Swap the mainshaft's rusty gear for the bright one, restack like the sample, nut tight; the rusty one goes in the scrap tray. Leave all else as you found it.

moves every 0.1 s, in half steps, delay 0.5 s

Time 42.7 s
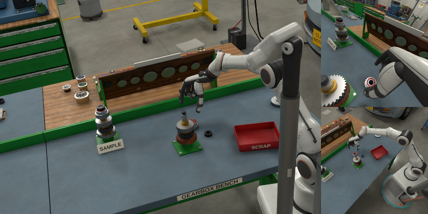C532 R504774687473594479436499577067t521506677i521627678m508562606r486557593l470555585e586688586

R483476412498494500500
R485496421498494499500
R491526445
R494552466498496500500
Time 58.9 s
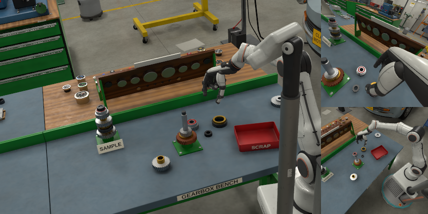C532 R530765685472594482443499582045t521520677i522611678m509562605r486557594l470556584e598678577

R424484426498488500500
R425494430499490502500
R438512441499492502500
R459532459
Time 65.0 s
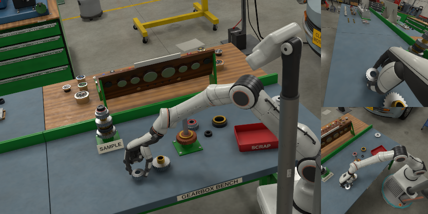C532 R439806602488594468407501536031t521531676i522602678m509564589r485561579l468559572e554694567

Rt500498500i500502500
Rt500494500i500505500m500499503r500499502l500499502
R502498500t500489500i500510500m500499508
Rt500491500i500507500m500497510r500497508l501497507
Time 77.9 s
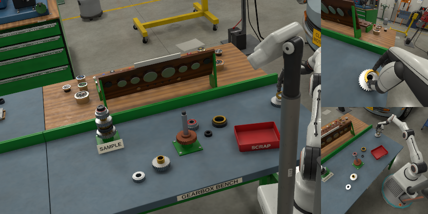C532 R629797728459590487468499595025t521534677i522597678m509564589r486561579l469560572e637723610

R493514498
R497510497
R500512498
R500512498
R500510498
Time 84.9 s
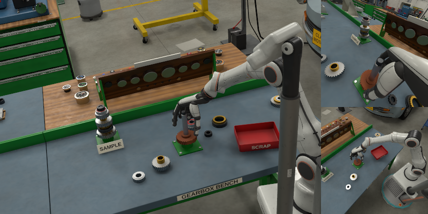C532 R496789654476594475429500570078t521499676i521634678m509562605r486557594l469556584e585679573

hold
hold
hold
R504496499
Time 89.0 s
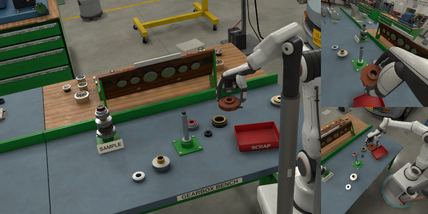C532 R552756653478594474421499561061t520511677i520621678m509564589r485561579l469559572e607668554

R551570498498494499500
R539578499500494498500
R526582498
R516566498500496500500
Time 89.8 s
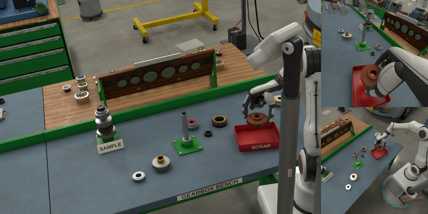C532 R581784652482594471415500552061t520511677i521621678m509564589r485561579l469559572e614672567

hold
R500496500
R495506503
R489522507
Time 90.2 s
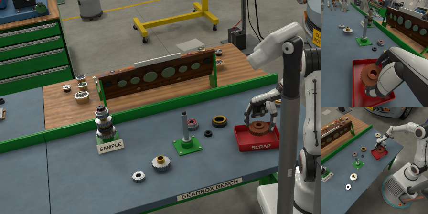C532 R582794652482594471414499551061t520511677i521621678m509564589r485561579l469559572e615676574

R493538504
R498542500
R501536498
R502528500
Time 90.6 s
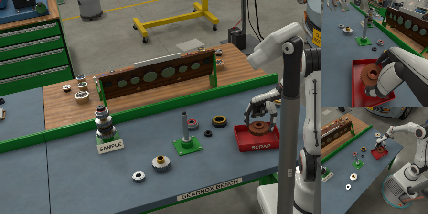C532 R582794652482594471414499551061t520511677i521621678m509564589r485561579l469559572e615676574

R502518500
R502510500
R501502498
hold
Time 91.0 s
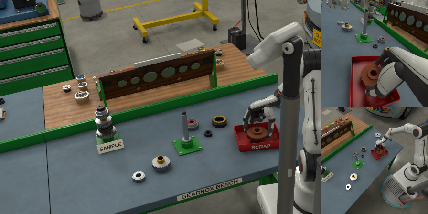C532 R581804653482594470414500551061t520511677i521621678m509564589r485561579l469559572e615679579

hold
R502492500
hold
hold
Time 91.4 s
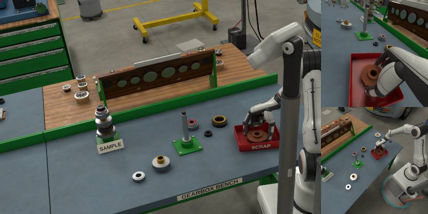C532 R581808653482594471414500551061t521511677i521622678m509564589r485561579l469559572e615681582

hold
hold
hold
hold
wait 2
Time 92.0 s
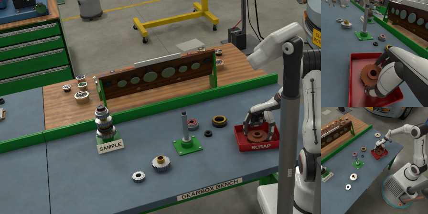C532 R581808653482594471414500551061t521511677i521622678m509564589r485561579l469559572e615681582

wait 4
R501498498t501522499i502479499r501500500l499500500
Rt501500500i500499500
Rt500499500i500501500
Rt500499500i500501500
Rt500499500i500502500
Rt500498500i500502500
Rt500492500i500509500m500498506r499500504l501500503
Rm500497510r499499506l502497507
Rt500495500i500504500m500499512r500495507l503496507
Rt500499500m500500509r500497508l501499505
R500490498t501501500m500501506r500501505l500500504
R499476496r500501505l500501504
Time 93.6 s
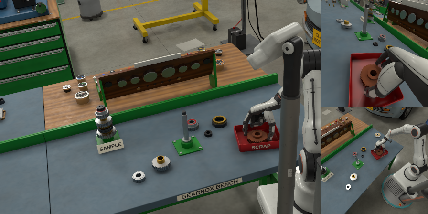C532 R581808653482594471414499551067t521507677i521626678m509564589r486561579l467559572e615681582

R499458496m500500502
R501446498l501500502
R509446510500502500500t500498500i501502500r500499502l501499501
R522458530500508500500r500499501l501499501
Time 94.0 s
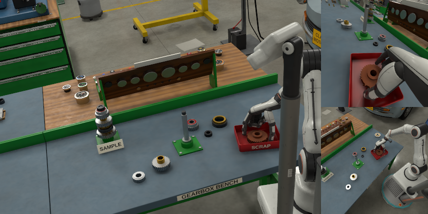C532 R581808653482594471414500551075t521500677i521632678m509562603r486557589l469556580e615681582

R536472555498512500500
R549480574498518500500i500501500
R558486587500522500500
R558490587502524500500
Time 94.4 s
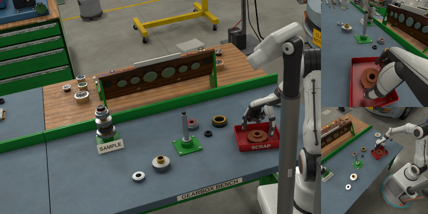C532 R581799653482594471414499552074t522501677i521632678m509562605r486558593l469556584e615678578

R559494591502526500500
R557496589502528500500
R557498589502528500500
R556498587504528499500
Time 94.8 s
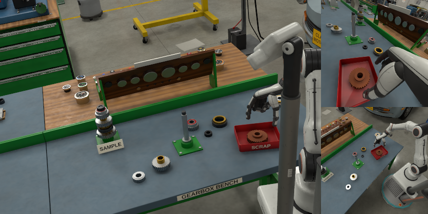C532 R589793666479594472420500561078t521499677i522634678m509562605r486557594l470556584e617680580

R559500589504530499500
R557500589504530499500
R557502589504528499500
R557504589504526499500
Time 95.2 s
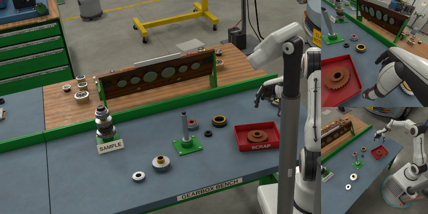C532 R601792686474593476434500575078t521499677i522634678m509562605r486557594l470556584e623687588

R554510586504524499500
R551516582504520499500
R540520564504516499500
R523524536504510499500
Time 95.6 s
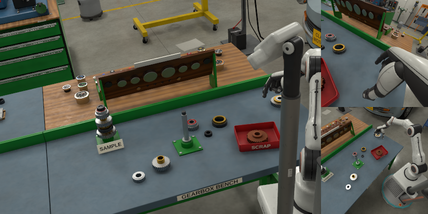C532 R613792706470594482450501587078t521499677i522634678m509562605r486557594l470556584e628696597

R508520515
R501510504501502498500
hold
hold
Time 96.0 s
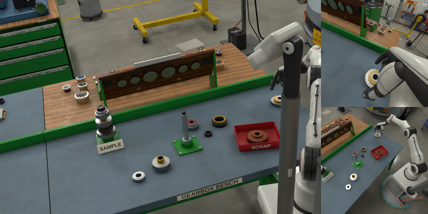C532 R625795725467594487464501593078t521499677i522634678m509562605r486557594l470556584e633711606

R500498498502500500500
hold
hold
hold
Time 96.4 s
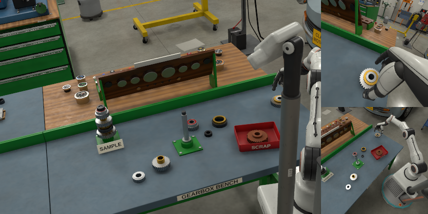C532 R627799728467594488467501595078t521499677i522634678m509562605r486557594l470556584e634717609

hold
R497498497
R495498497
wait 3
R500512500
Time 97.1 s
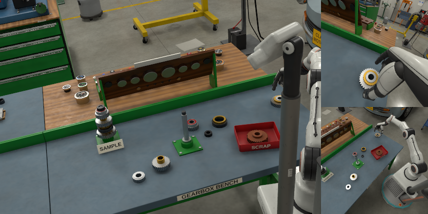C532 R627799728468594489468500595078t521499677i522634678m509562605r486557594l470556584e634717609

R500528500
R500538498
R500536498
R500530498
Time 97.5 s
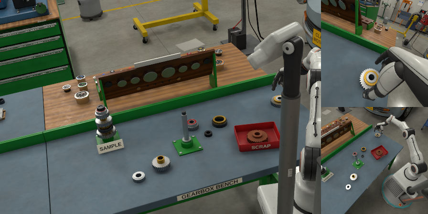C532 R626799728468594489468500595078t521499677i522634678m509562605r486557594l470556584e634717609

R500522498
R500510498
hold
hold
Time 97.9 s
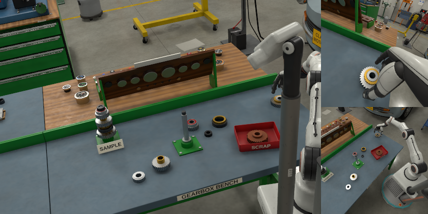C532 R626805728467594489467500595078t521499677i522634678m509562605r486557594l470556584e634719610

Rt500502500i500498500
Rt500508500i500492500
Rt500511500i500488500
Rt500511500i500489500
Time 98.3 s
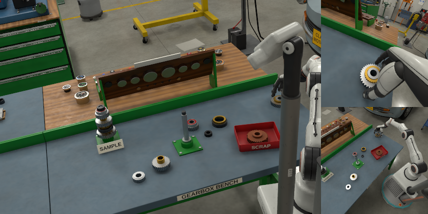C532 R626809728467594489468500595078t521499677i522634678m509562605r486557594l470556584e634721611

Rt500511500i500489500
Rt500506500i500494500r500500499
Rt501523499i501477499m500500496r500501496l500500497
Rt502540495i503461495m500499495r500500496l501500496
R500494498t503544494i504457494r500500496l501501496
R500480498t503547493i504455492m500500495r500500496l501501496
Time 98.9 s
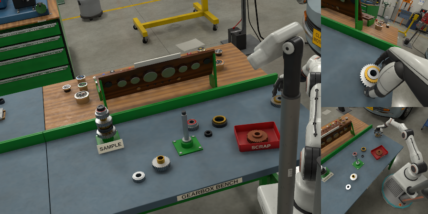C532 R627809728468594489468500595063t522508677i522623678m509562605r486557594l470556584e634721610

R500460498i504454492m500500495r500500496
R495432495500498500500r500501496l500501497
R488408493502496500500t505547492m500500496r499501496l500501497
R481400488502496500500m500500496r499501496l500501497
R473410484500496500500
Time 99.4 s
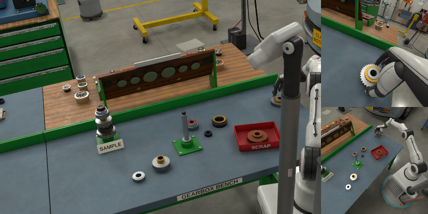C532 R626809728468594489467500595060t521510677i522621678m509561601r486557589l470556581e634721610

R464422478498494500500m500501497r500501497l500501497
R456430474498494500500
R447432468500494502500
R442432463500492502500i504455492m500502498r500502499l500501499
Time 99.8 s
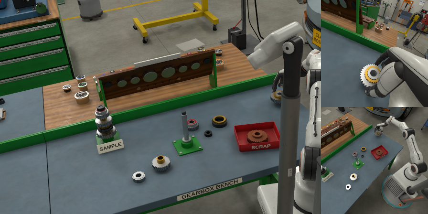C532 R625799728468594489466500594060t520510677i521621678m509561595r486558584l470557576e633716608

R432436459498492500500t506545493
R426442456498492500500
R418448452498490500500
R411450448498490500500
